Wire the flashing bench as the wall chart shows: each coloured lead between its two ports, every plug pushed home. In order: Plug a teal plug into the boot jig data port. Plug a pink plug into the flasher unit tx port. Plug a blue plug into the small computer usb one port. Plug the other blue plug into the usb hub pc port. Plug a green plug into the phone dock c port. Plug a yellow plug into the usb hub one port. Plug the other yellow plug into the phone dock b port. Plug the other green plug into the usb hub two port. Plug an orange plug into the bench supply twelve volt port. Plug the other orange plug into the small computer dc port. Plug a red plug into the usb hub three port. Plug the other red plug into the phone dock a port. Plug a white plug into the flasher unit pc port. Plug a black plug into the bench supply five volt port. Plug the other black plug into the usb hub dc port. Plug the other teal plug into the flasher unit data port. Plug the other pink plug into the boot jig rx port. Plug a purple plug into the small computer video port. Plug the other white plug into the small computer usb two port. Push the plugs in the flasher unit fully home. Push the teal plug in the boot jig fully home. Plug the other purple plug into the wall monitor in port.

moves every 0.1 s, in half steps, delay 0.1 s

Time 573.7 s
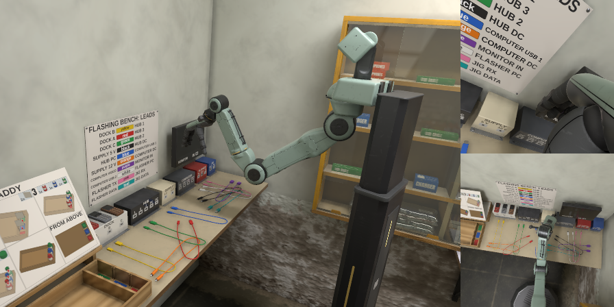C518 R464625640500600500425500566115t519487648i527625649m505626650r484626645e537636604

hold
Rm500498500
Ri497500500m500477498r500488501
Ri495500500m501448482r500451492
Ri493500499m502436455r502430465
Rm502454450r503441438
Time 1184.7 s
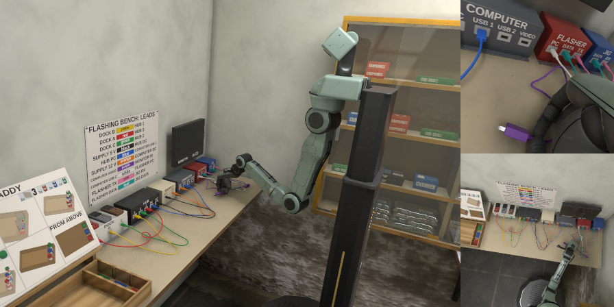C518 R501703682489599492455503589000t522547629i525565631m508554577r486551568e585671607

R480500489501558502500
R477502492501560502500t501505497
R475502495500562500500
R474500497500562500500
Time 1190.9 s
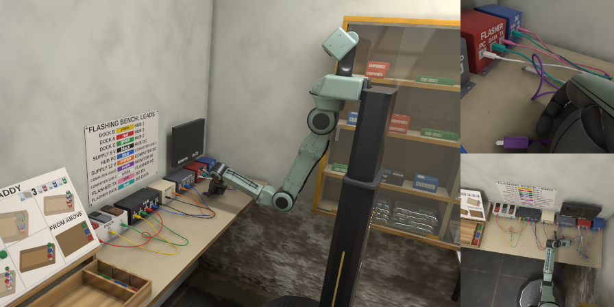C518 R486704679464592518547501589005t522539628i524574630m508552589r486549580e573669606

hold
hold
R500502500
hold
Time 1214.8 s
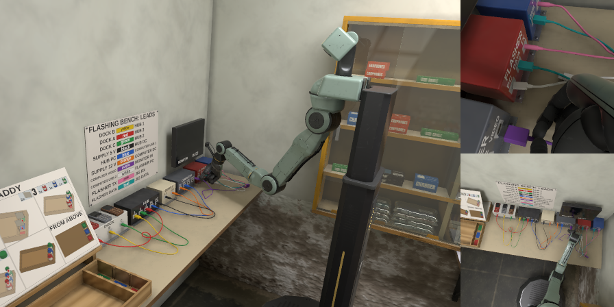C518 R471693698435574484542553574000t521547629i525564632m509553580r486550571e561659628

R499510496539500478500r500501498
R498510499539500478500m500500497r500501498
R498512499540500480500
R499512498537500483500r500500499
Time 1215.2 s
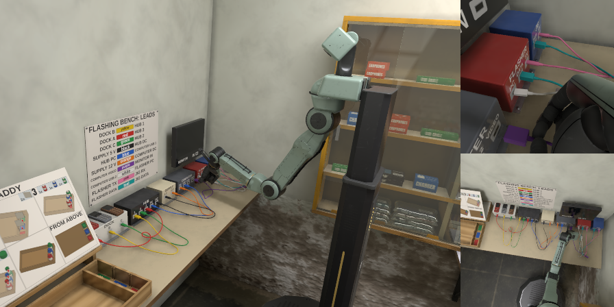C518 R471695699447584508547522586000t521547629i525564632m509554577r486552568e560662621

R499506498522502489500
hold
Rt502504498i501496497m500500501
Rt502503499i500496498m500500502r500499502
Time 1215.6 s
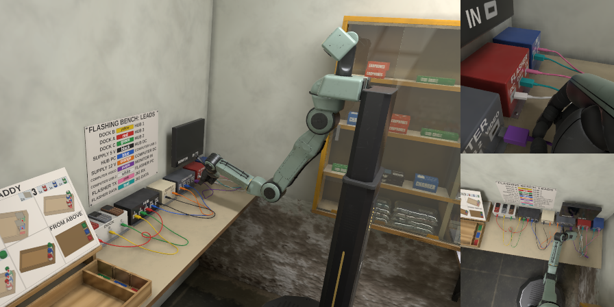C518 R471697699453586520549507587000t521546629i525564632m509553576r486551568e560663617

Rm500500504r500499503
R496502501502502501500m500499504r500499504
R492502502502504501500
R492502502m500500502
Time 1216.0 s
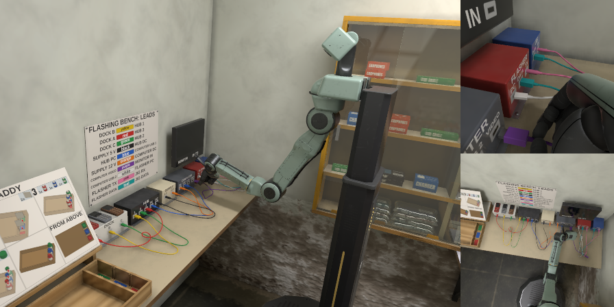C518 R471697699452585521549506587000t521546629i525564632m509553580r486550571e560663617

Rr500499501
R493498504
R490498507
R491500505
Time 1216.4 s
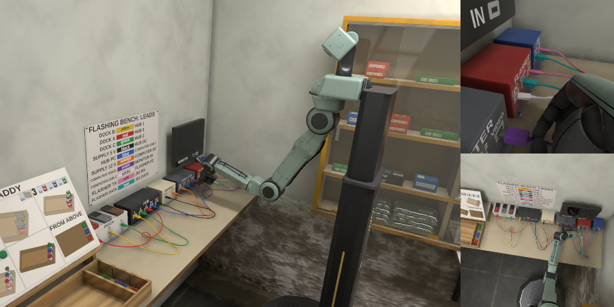C518 R469697700452585521550506586000t521546629i525564632m509553582r486549573e559662617

hold
Rt502504498
Ri501495497m500500499r500501499
Rt502505498r500501498
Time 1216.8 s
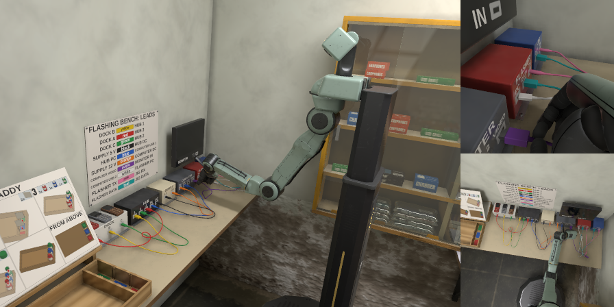C518 R469697700452585521550506586000t520546629i525564632m509553581r486549572e558661618

R501500498m500500497
R505500496504500499500r500501498
R505500494516504491500m500500497r500501498
R501500496530506483500t502504498i501496497m500500499r500500499
R498500494538508480500t502503499i501496498m500500501r500499501
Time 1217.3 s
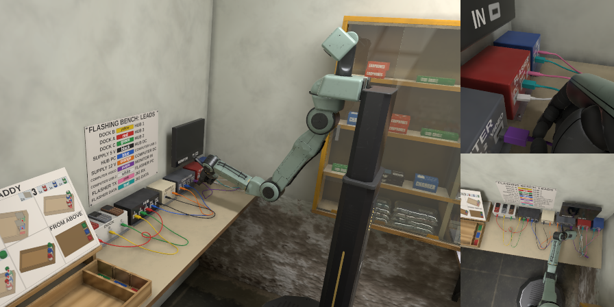C518 R470697700455585526551500586000t521546629i525564632m509553578r486551570e558662616

R496498495539508482500t502504499m499500503r500499502
R499498496524504489500t502504498
R500500500m500500501
Rt502503499m500500501r500500501
